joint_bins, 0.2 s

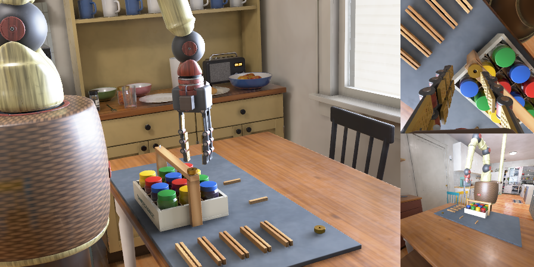R joints 4 11 45 110 1 15 116, 428 -27 218, 0 0 -100, -85 52 0, 44. Torso joints 396. Camera 224 -1235 608, 17 95 -26, 98 -20 -7

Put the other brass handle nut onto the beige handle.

134 138 121 113 125 141 97 86 128
